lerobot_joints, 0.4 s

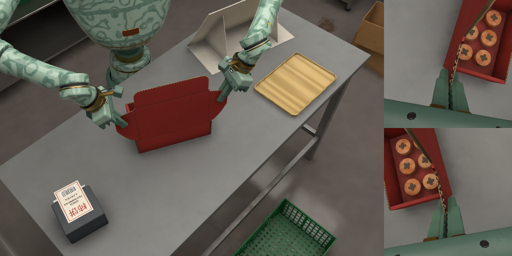R joints 81 40 -91 89 115 -68 -23, 512 -119 183, 5 47 -88, 100 -8 2, 2. L joints 79 47 -88 86 123 -72 -34, 517 194 183, 4 -48 -88, -100 -7 -1, 2. Torso joints 401. Base. Camera 1238 -152 1113, -55 19 -81, 33 94 0
{"right_j1.pos": 80.6, "right_j2.pos": 39.6, "right_j3.pos": -90.5, "right_j4.pos": 89.4, "right_j5.pos": 115.4, "right_j6.pos": -67.7, "right_j7.pos": -22.7, "right_grip.pos": 2, "left_j1.pos": 79.1, "left_j2.pos": 47.4, "left_j3.pos": -88.0, "left_j4.pos": 86.5, "left_j5.pos": 122.9, "left_j6.pos": -72.1, "left_j7.pos": -34.1, "left_grip.pos": 2, "t1.pos": 400.7, "forward.pos": 0.0, "left.pos": 0.0, "turn_left.pos": 0.0}

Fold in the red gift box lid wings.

{"right_j1.pos": 81.5, "right_j2.pos": 42.5, "right_j3.pos": -93.2, "right_j4.pos": 98.0, "right_j5.pos": 103.0, "right_j6.pos": -60.7, "right_j7.pos": -3.4, "right_grip.pos": 0, "left_j1.pos": 80.0, "left_j2.pos": 50.9, "left_j3.pos": -90.5, "left_j4.pos": 95.1, "left_j5.pos": 112.9, "left_j6.pos": -64.3, "left_j7.pos": -16.6, "left_grip.pos": 0, "t1.pos": 400.7, "forward.pos": 0.0, "left.pos": 0.0, "turn_left.pos": 0.0}
